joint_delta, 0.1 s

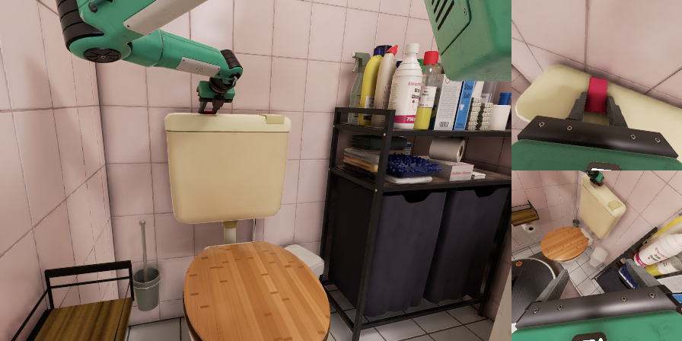R joints 62 35 -43 127 -96 78 -29, 477 -24 1098, 17 73 -67, 91 15 40, 110. L joints -13 73 8 100 -157 68 74, 529 742 903, 44 65 -61, 83 -56 0, 38. Torso joints 604. Camera -259 164 932, 87 43 -24, 45 -89 4

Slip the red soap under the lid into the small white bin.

R504499501500502502503500 L483505524513509510497491
